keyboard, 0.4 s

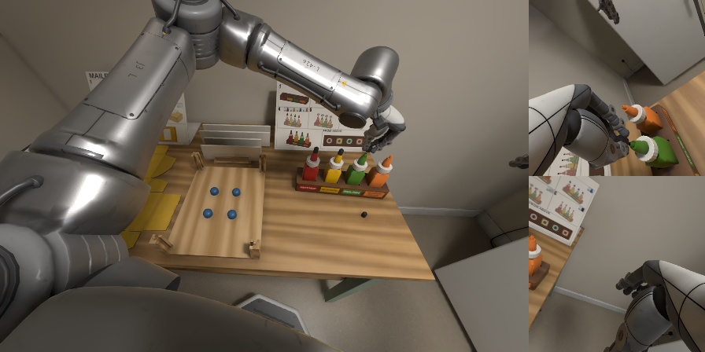R 572 286 233, 0 100 0, 33 0 94, 104, tips 9 -10 133, 25 112 135, 6 113 135, -11 113 131. L 314 335 412, -3 98 19, -99 -1 -11, 5, tips 17 -38 134, 27 -59 136, 6 -60 135, -11 -46 60. Base. Camera 533, 0 75 66, 100 0 0

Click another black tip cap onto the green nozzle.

L> a2 f10 s1 x5 middle 0 -1 0
